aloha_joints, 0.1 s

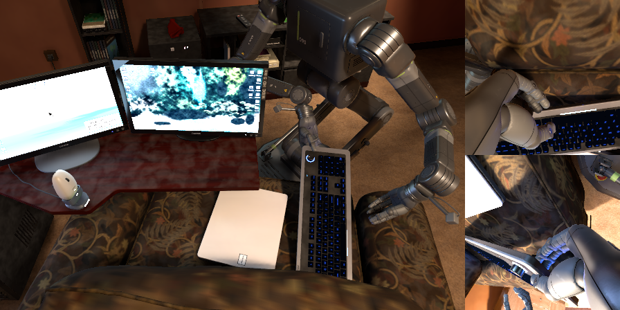R joints 40 11 -106 114 -10 -53 -129, 197 202 668, 33 94 0, -5 1 -100, 10, tips 15 34 124, 23 59 125, 7 59 125, -10 43 56, -22 42 51. L joints -31 30 53 107 72 -92 144, 227 517 658, 78 -28 -56, 61 14 78, 22, tips 15 -28 124, 21 -65 125, 4 -66 125, -13 -66 122, -27 -68 109. Torso joints 183. Camera 894 733 1515, -37 -58 -73, -84 54 1
[-0.547, 0.526, 0.920, 1.860, 1.260, -1.601, 2.513, 0.23, 0.015, -0.028, 0.124, 0.021, -0.065, 0.125, 0.004, -0.066, 0.125, -0.013, -0.066, 0.122, -0.027, -0.068, 0.109, 0.690, 0.198, -1.847, 1.991, -0.182, -0.931, -2.244, 0.10, 0.015, 0.034, 0.124, 0.023, 0.059, 0.125, 0.007, 0.059, 0.125, -0.010, 0.043, 0.056, -0.022, 0.042, 0.051, 0.183]

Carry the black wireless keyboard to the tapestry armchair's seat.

[-0.547, 0.526, 0.920, 1.861, 1.260, -1.601, 2.513, 0.32, 0.015, -0.022, 0.124, 0.021, -0.071, 0.125, 0.004, -0.071, 0.125, -0.013, -0.072, 0.122, -0.027, -0.074, 0.109, 0.648, 0.212, -1.851, 1.959, -0.272, -0.885, -2.219, 0.00, 0.016, 0.068, 0.108, 0.021, 0.043, 0.118, 0.005, 0.038, 0.114, -0.010, 0.043, 0.056, -0.022, 0.042, 0.051, 0.183]
